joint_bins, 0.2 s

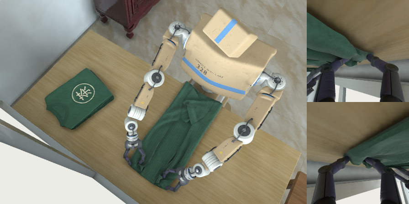R joints 85 -3 -118 13 -22 29 7, 704 -100 796, 55 47 -69, -64 77 1, 40, tips 0 -29 147, 0 27 146. L joints 86 5 -105 30 -28 16 -1, 694 99 795, 55 -47 -69, 64 77 -1, 41, tips 0 30 146, 0 -28 146. Torso joints 384. Base. Camera 818 91 2117, -33 -22 -92, -57 82 1

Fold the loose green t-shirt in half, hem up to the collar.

128 128 128 128 128 128 128 26 128 136 126 128 116 124 128 128 128 128 128 128 128 12 128 116 124 128 145 122 128 128 128 128
